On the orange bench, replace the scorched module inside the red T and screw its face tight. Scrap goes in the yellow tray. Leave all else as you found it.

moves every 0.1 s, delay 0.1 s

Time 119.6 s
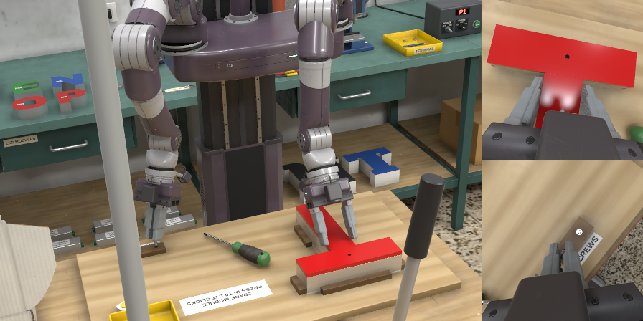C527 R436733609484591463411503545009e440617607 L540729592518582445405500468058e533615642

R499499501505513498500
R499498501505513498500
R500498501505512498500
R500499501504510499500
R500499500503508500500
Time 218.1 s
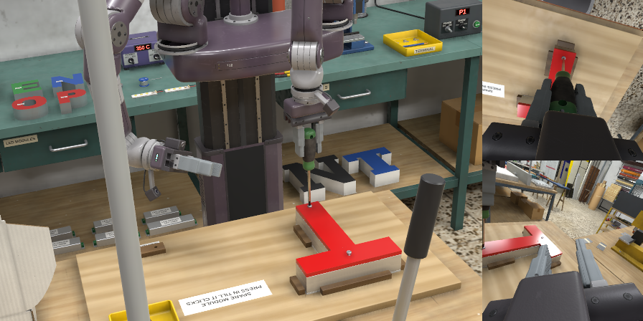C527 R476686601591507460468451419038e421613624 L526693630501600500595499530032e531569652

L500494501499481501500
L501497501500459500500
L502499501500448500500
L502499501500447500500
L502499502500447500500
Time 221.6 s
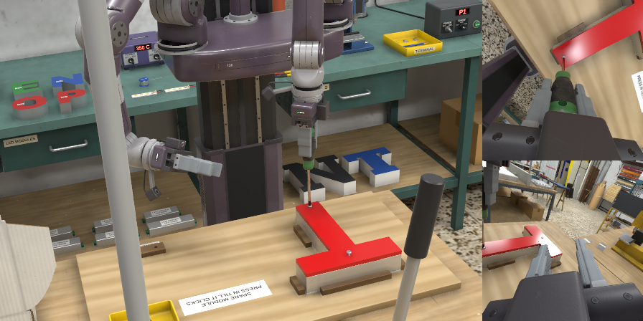C527 R476686601591507460468451419038e421613624 L526693631499600501455500411032e532569653

L502502500499555500500
L502502500499555500500
L502502500499555501500
L501502500499555501500
L501502499499555501500
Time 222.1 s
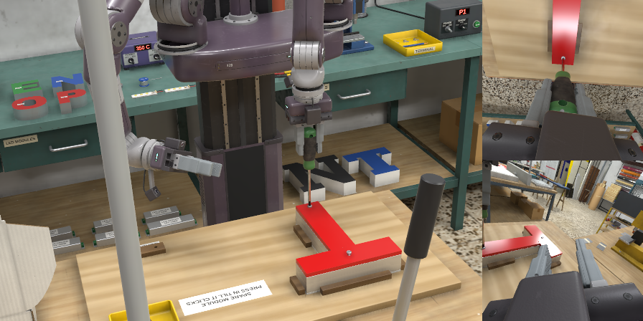C527 R476686601591507460468451419038e421613624 L527693631500600501401500490032e532569653

L501502499499555500500
L501502499499555500500
L501502499499555501500
L501502499499555501500
L500502500498555501500
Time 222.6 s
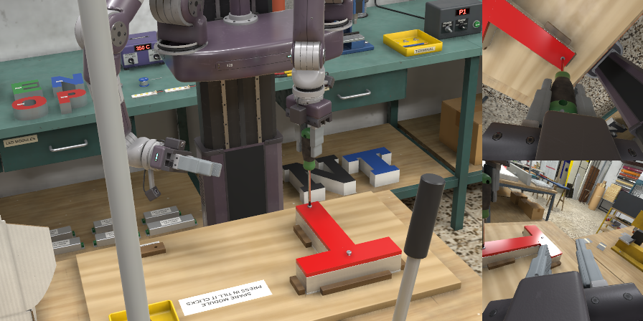C527 R476686601591507460468451419038e421613624 L527693630500600502446498584032e532570652

L500502500498555500500
L500502499498555500500
L500502499498555501500
L500502499498555501500
L499502499498555501500
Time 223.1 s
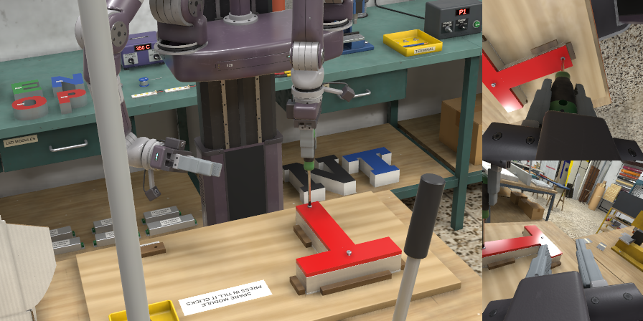C527 R476686601591507460468451419038e421613624 L527693630500600501532499595032e532570653

L499502499499555501500
L499502500499555502500
L499501501499551502500
L499498501499533502500
L499494501499510502500
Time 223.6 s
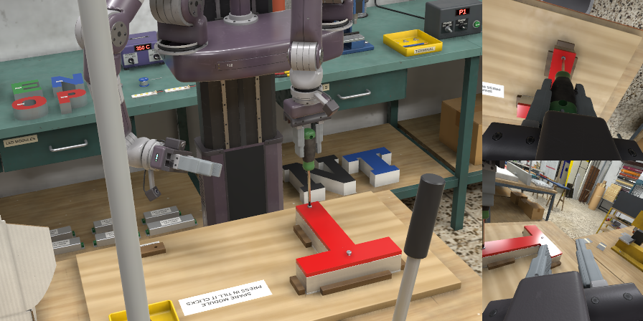C527 R476686601591507460468451419038e421613624 L526693630501600501595499530032e531570653

L500493501499481501500
L501496502499458500500
L502499502500448500500
L502500501500447500500
L502500501500447500500
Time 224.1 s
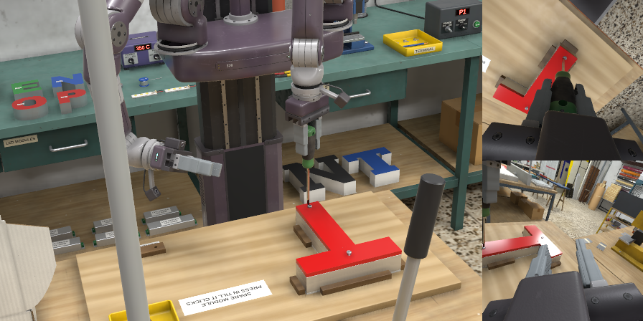C527 R476686601591507460468451419038e421613624 L526691630500600500564500577032e532568654

L502499502500447500500
L501499502500446500500
L501499502500446499500
L501499502501446500500
L501499503500446500500
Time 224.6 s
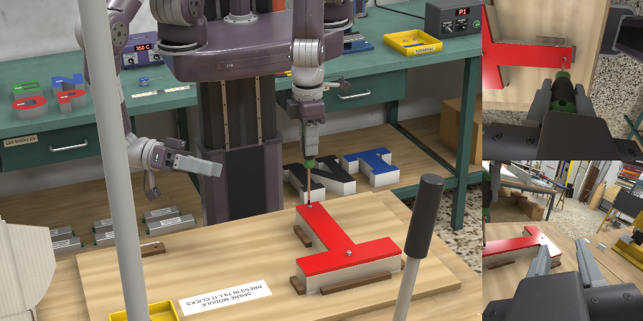C527 R476686601591507460468451419038e421613624 L527691630500600500471500596032e532568654

L501499503500447500500
L501499502500447500500
L501499502500446500500
L500499502500446500500
L500499503500446500500
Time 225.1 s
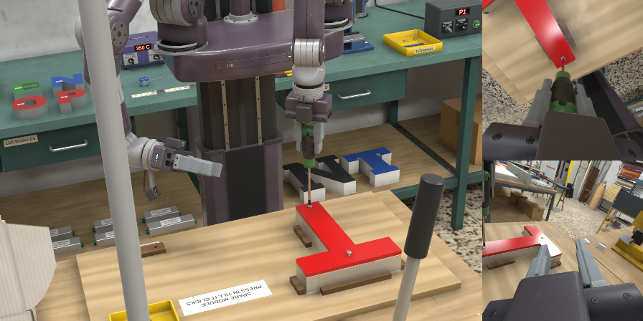C527 R476686601591507460468451419038e421613624 L527691630500600500401500517032e532568654

L500499502500446500500
L500499502500446500500
L500499502500447500500
L500499502500447500500
L499499501500446500500
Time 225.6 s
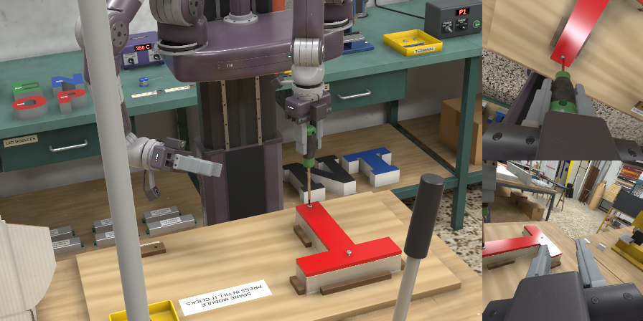C527 R476686601591507460468451419038e421613624 L527691631500600500425500434032e532568654

L499499501500446500500
L500499501500446499500
L500499501500446499500
L500500501500450500500
L500504501499468500500
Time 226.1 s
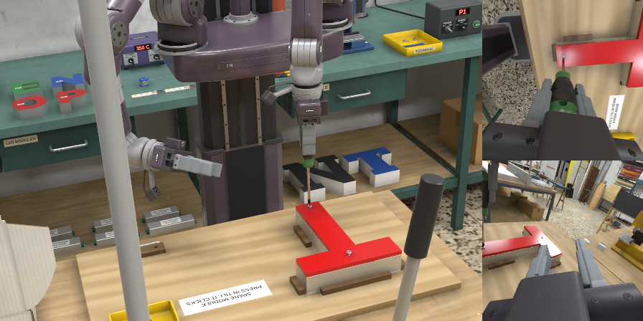C527 R476686601591507460468451419038e421613624 L526691631500600500515500401032e531568654

L501506501
L501504501
L500502501
hold
hold
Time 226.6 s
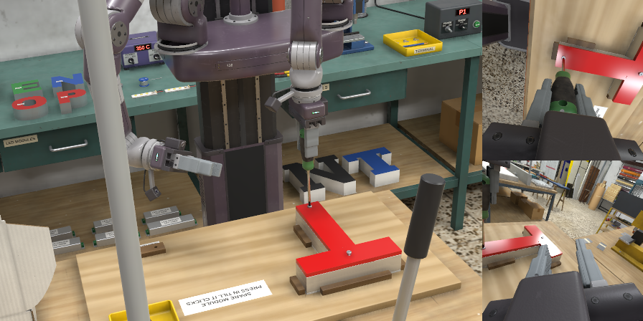C527 R476686601591507460468451419038e421613624 L526693631501600500533500406032e531570653

L501502501500522501500
L502502502500544501500
L502503502500554501500
L502503502499555500500
L502503501499555500500
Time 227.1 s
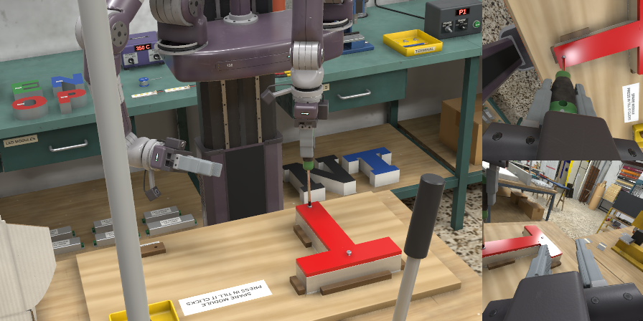C527 R476686601591507460468451419038e421613624 L526693631500600501473501404032e532570653

L502503501499555500500
L502503500499555501500
L502503500499556501500
L502503500499556501500
L502503500499554501500
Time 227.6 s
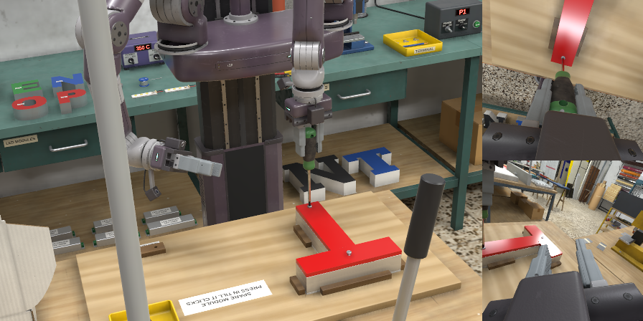C527 R476686601591507460468451419038e421613624 L527693631500600501405500470032e532570653

L501503500499546500500
L501503500499538500500
L501503500499534501500
L501503500499531501500
L500503500499521501500
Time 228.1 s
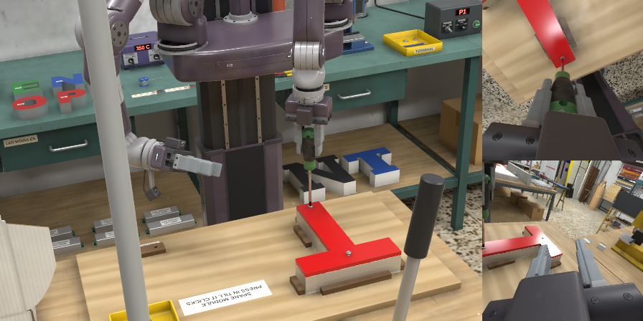C527 R476686601591507460468451419038e421613624 L527693631500600501408500538032e532570653

L500503500
hold
hold
L501503501499501500500
L501502501499497500500
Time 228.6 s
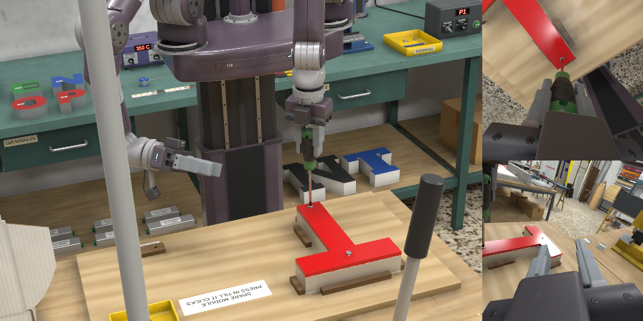C527 R476686601591507460468451419038e421613624 L527693630500600501412499547032e532570653

L501497501
L501491501
L501482501
L501477501500498500500
L502483497500489500500
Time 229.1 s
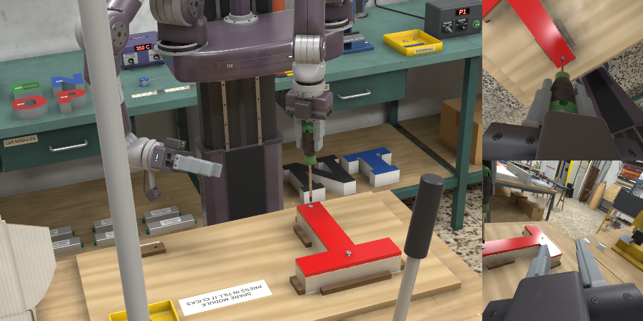C527 R476686601591507460468451419038e421613624 L527688630500600500411500545032e533567655

L504493491500479500500
L507497482500465500500
L509497475499453500500
L511497473499448500500
L511496473499447500500
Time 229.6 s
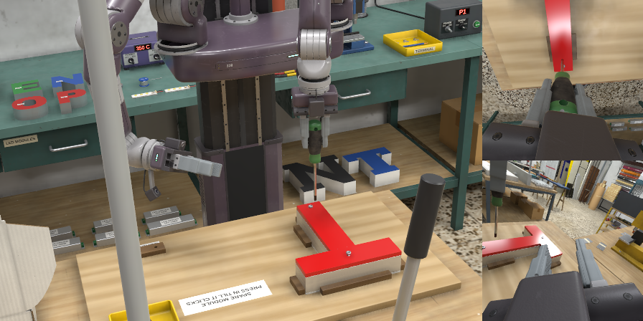C527 R476686601591507460468451419038e421613624 L531684619500600500403500477032e536566654

L510496473499447500500
L510497473499448500500
L510498473499448500500
L511498473499447500500
L511497472499447501500
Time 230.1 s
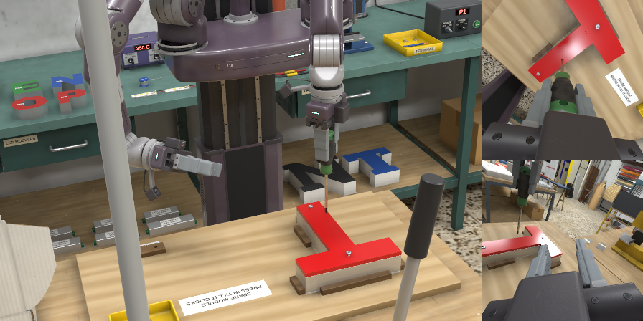C527 R476686601591507460468451419038e421613624 L535683606500600499456499410032e539570649

L511498472499447501500
L511498472499447500500
L510499473499447500500
L510499473498447501500
L510499473498449501500
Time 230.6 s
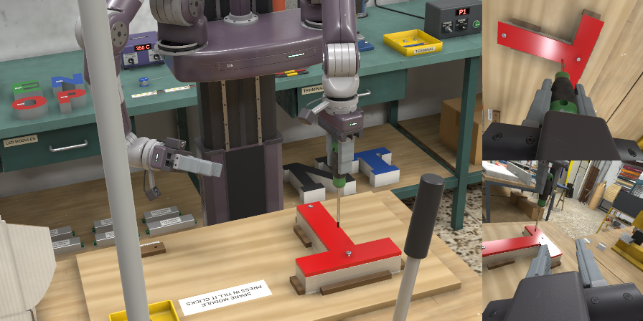C527 R476686601591507460468451419038e421613624 L540683590500600498551499414032e542577643

L509499479499459500500
L507499486499471500500
L504499493499485500500
L501499499500495500500
L500499502500499500500
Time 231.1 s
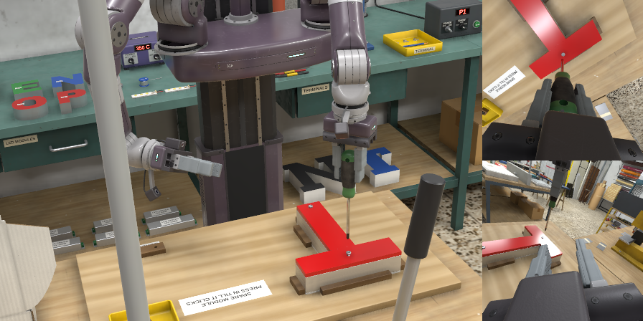C527 R476686601591507460468451419038e421613624 L544683581500600497589499454032e544584639

hold
L501500502
L501504502
L501508502
L502513502
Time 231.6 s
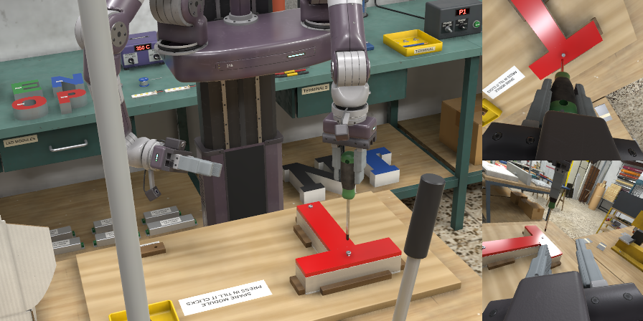C527 R476686601591507460468451419038e421613624 L543684581500600497589499454032e544584638

L502515502
L501514501
L501510501
L501507502
L501505502
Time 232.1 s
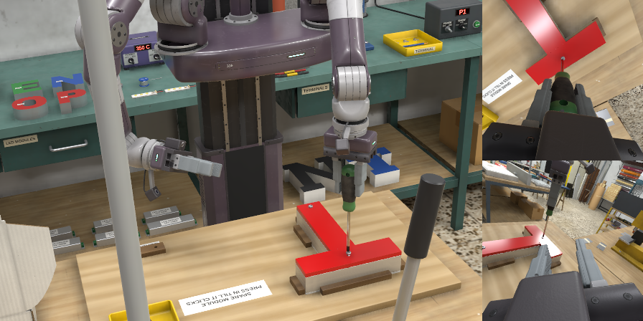C527 R476686601591507460468451419038e421613624 L544692581500600497589499454032e544589637

hold
hold
hold
L501502501500523500500
L501502501500545499500
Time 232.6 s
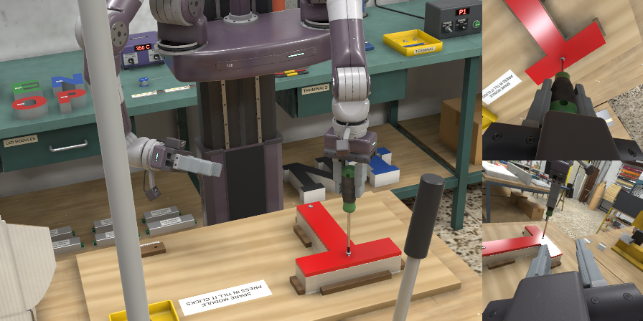C527 R476686601591507460468451419038e421613624 L544692581500600497582498443032e544590636

L501502501500554499500
L501502500500556499500
L501502500500556499500
L501502500500556499500
L501502500499556499500
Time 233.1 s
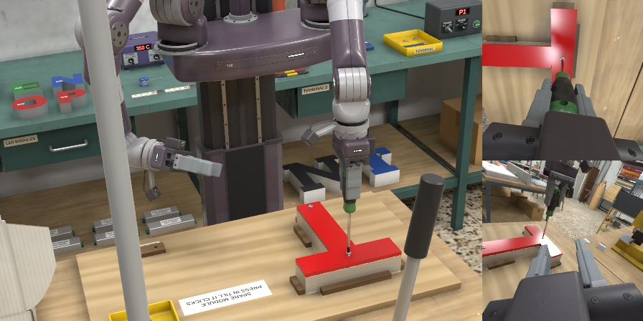C527 R476686601591507460468451419038e421613624 L544692581500600498506498400032e544591636

L501502501499556499500
L500501500499556499500
L500501500499556499500
L500501500499556499500
L500501500499556499500
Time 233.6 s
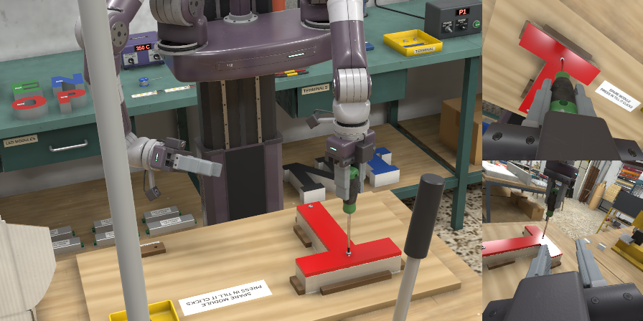C527 R476686601591507460468451419038e421613624 L544692580499600498412499453032e544591636

L500501501499556499500
L500501501499555499500
L500501501499555499500
L500501501499556499500
L500501501498556499500
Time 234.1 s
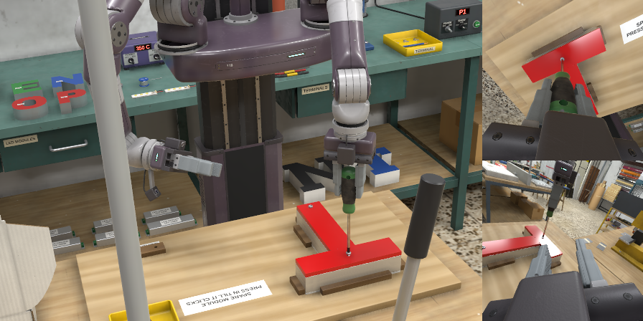C527 R476686601591507460468451419038e421613624 L543692580499600498414500551032e544591636

L500501501498556499500
L500501501499556499500
L500501501499556499500
L500501501498556499500
L500501502498556499500
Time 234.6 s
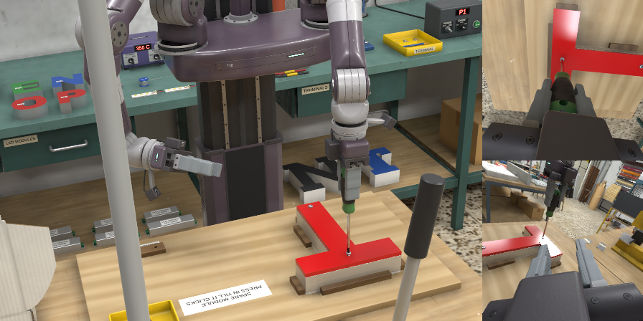C527 R476686601591507460468451419038e421613624 L543692581500600498499502600032e544591636

L500501501499556499500
L501501501499556499500
L501501501499556500500
L501500501499552500500
L501497501499533500500
